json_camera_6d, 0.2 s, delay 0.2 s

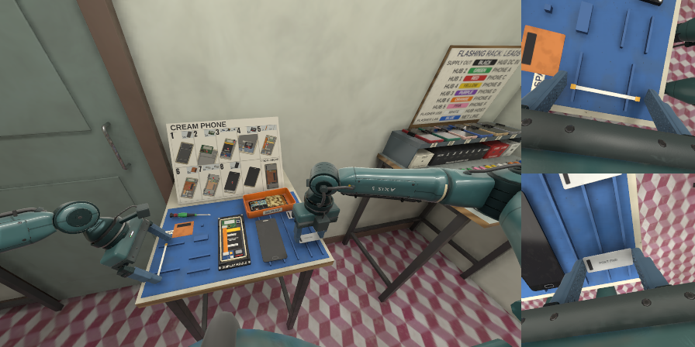R 143 183 513, 0 82 57, 98 -11 17, 65. L -268 223 469, 49 65 58, 20 56 -80, 108. Base. Camera 478, 0 -82 -58
{"right": {"position": [0.143, 0.183, 0.513], "rotation": [-0.205, -0.560, 0.803, 0.979, -0.114, 0.170], "gripper": 0.065}, "left": {"position": [-0.268, 0.223, 0.469], "rotation": [0.850, -0.506, -0.145, 0.198, 0.563, -0.803], "gripper": 0.108}, "base": [0.000, 0.000, 0.000]}

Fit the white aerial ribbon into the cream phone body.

{"right": {"position": [0.143, 0.183, 0.513], "rotation": [-0.203, -0.560, 0.803, 0.979, -0.114, 0.168], "gripper": 0.063}, "left": {"position": [-0.268, 0.226, 0.471], "rotation": [0.851, -0.505, -0.145, 0.198, 0.563, -0.802], "gripper": 0.108}, "base": [0.000, 0.000, 0.000]}
